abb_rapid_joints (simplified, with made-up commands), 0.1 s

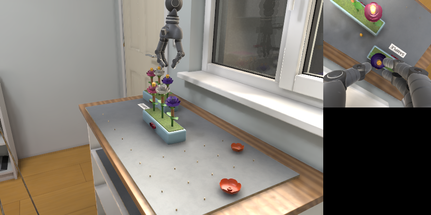R joints 107 2 -119 73 -71 29 40, 854 92 247, -9 -2 -100, -48 87 3, 25, tips 0 -25 177, 15 23 178, -15 23 178. Torso joints 795. Base. Camera 262 -943 469, 44 83 -35, 88 -47 0
MoveAbsJ [107.2,2.2,-118.9,72.6,-71.0,29.1,40.4], v10, fine, tool0;
g_MoveTo 25.1;
Set_thumb [0.0,-24.8,176.6];
Set_index [15.2,22.6,178.4];
Set_middle [-15.2,23.0,178.0];
Set_torso [795.4];
Set_base [0.0,0.0,0.0];

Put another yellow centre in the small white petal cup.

MoveAbsJ [105.0,0.0,-118.6,66.0,-72.6,30.5,45.8], v300, fine, tool0;
g_MoveTo 25.0;
Set_thumb [0.0,-24.5,176.5];
Set_index [15.2,22.7,178.3];
Set_middle [-15.2,23.1,177.9];
Set_base [0.0,0.1,0.0];
